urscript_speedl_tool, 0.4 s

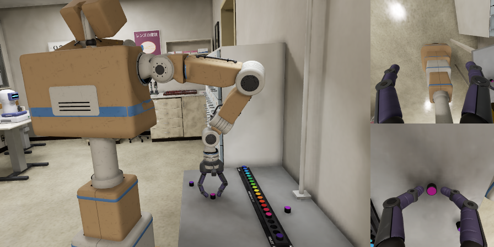R 78 501 912, 0 100 0, -100 0 2, 32, tips 0 -25 146, 0 24 147. L -279 193 1359, 0 100 0, 96 0 -29, 126, tips 0 75 146, 0 -74 147. Base. Camera 523, -1 22 97, 100 6 0

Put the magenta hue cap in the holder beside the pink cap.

speedl(in_tool([0.000, 0.000, 0.002, 0.00, 0.00, 0.00]), a=5) # right
rq_move(211) # right
set_thumb([0.000, 0.012, 0.000]) # right
set_index([0.000, -0.013, -0.002]) # right
speedl(in_tool([0.000, 0.000, 0.000, 0.00, 0.00, 0.00]), a=5) # left
rq_move(0) # left
set_thumb([0.000, 0.000, 0.000]) # left
set_index([0.000, 0.000, 0.000]) # left
set_base([0.000, 0.000, 0.000])
